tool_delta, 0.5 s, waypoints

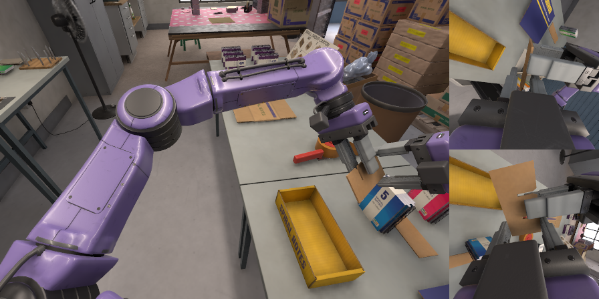R 325 327 302, -44 71 55, -44 -71 55, 59. L 283 320 296, 44 71 -55, 44 -71 -55, 27. Base. Head 26 43. Camera 635, 0 68 74, 100 0 0

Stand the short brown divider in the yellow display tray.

R500500500500500500496 L500500501500500500493 B500500500
